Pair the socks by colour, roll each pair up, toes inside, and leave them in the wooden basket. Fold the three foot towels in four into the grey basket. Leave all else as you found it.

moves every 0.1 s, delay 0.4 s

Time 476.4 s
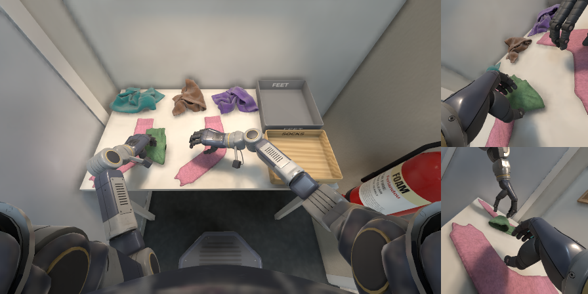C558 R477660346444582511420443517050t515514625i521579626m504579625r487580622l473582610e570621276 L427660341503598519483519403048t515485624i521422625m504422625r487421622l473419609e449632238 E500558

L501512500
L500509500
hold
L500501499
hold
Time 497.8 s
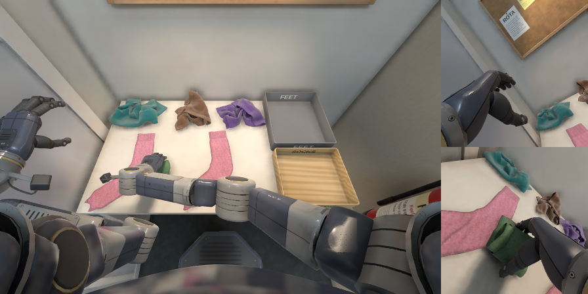C558 R431672323500600501495499600096t516487623i521606624m504606626r487607621l472604602e509606278 L395591323500567574500574433080t515501624i521405626m504406626r488405621l473408608e445630258 E500558

hold
Rt499508502i500492502m500492500r500491500l501494503
Rt499512502i500488502m500488500r500487500l501492505
Rt500514501i500486501m500489500r500487500
Rt500511500i500490500m500488500r500487500l500493503
Rt500509500i500491500m500488500r500487500l500493503
Rt500511500i500490500m500488500r500487500l500489502
Rt500511500i500490500m500488500r500488500l500484501
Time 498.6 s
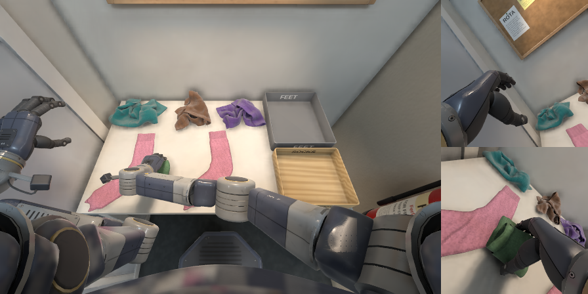C558 R431672323500600502494498600089t515494625i521599626m504599626r487599621l472599605e508606278 L395591323500567574500574433080t515501624i521405626m504406626r488405621l473408608e445630258 E500558

Rt500509500i500490500m500488500r500488500l500487500
Rt500509500i500489500m500488500r500489500l500488500
Rt500509500i500487500m500489500r500495500l500494500
Rt500510499i500493499m500494499r500496500l500495500
Rt500503499m500498499r500496500l500495500
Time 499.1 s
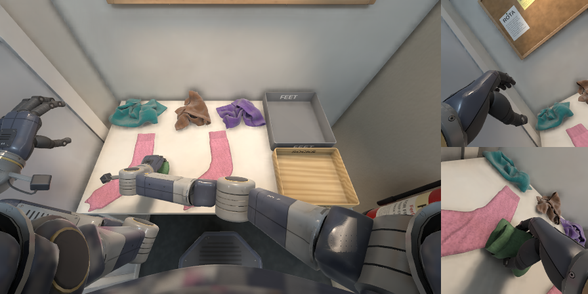C558 R431672323500600502494498600059t515509625i521584626m504583626r487580621l473586609e508606278 L395591323500567574500574433080t515501624i521405626m504406626r488405621l473408608e445630258 E500558

Rt500505499i500495499m500497499r500493500l500492500
Rt501508498i499493499m500496499
Rt501511498i499492499m500496499
Ri500494499m500497500r500498500l500498500
Rt500507499i500495499m500497500r500497500l500498500
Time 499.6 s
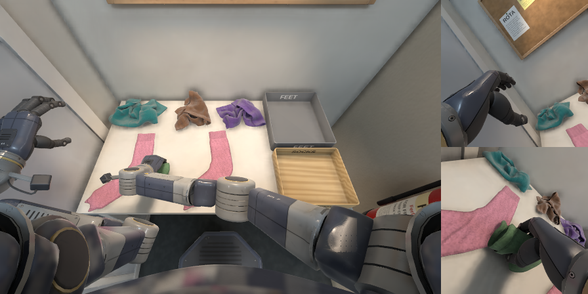C558 R431672323500600502494498600032t515522625i521570626m504568625r487568621l472571609e508606278 L395591323500567574500574433080t515501624i521405626m504406626r488405621l473408608e445630258 E500558

Rt500506499i500496499m500497500r500497500l500498500
R501499500t500506499i500496499m500496499r500496500l500497500
Rt500504500i500497500m500497500
R501500500t500502500i500498500m500498500
R501500500t500502500r500497500l501498500
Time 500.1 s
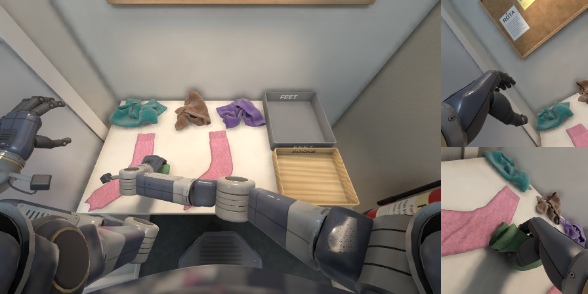C558 R431672323500600502494498600019t516529623i521563625m504563625r487561622l472563609e508606278 L395591323500567574500574433080t515501624i521405626m504406626r488405621l473408608e445630258 E500558

Rt500502500i500498500m500498500l501498500
R501499500t499501500
Rr501497499l500498500
R501500500
hold
Ri500499500
R501499500r500498500
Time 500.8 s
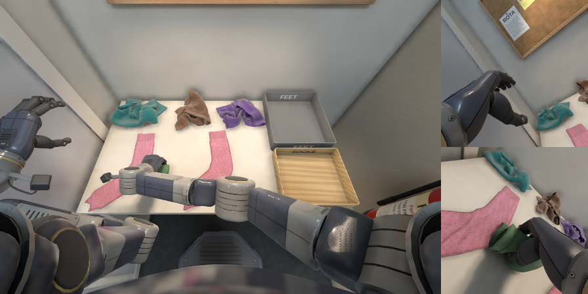C558 R431672324500600502494498600019t516527624i521561625m504561625r487558622l473559609e508606279 L395591323500567574500574433080t515501624i521405626m504406626r488405621l473408608e445630258 E500558

hold
Rm500499500
R501500500l500499500
hold
R501499500
hold
Rm500499500
